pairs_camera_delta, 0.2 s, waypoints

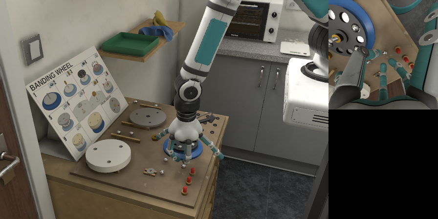R 64 152 1028, -2 86 51, -45 45 -77, 27, tips 0 -22 146, 112 -36 129, 12 17 146, -12 18 146, -112 -37 129. Base. Camera 1562, 2 -86 -51

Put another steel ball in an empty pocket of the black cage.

position x=+1 y=+20 z=+6 grip=-1 index index_x=+0 index_y=+0 index_z=+0 middle middle_x=+0 middle_y=+0 middle_z=+0 ring ring_x=+0 ring_y=+0 ring_z=+0 little little_x=+1 little_y=+0 little_z=+1 | base forward=+0 left=+0 turn_left=+0.0
